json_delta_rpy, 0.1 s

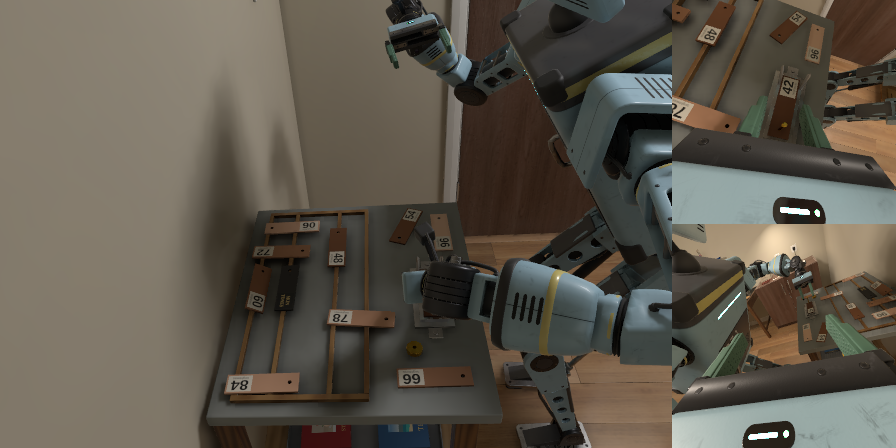R 370 -215 271, -14 98 -15, 98 11 -19, 110. L 393 307 73, 6 -75 -66, -100 -7 0, 46. Base. Camera 467 990 754, 9 -78 -62, -100 -5 -9

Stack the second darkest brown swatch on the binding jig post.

{"left": {"position": {"x": 5.3, "y": -4.3, "z": 3.0}, "rotation": {"roll": 0.4, "pitch": 0.2, "yaw": 4.2}}}
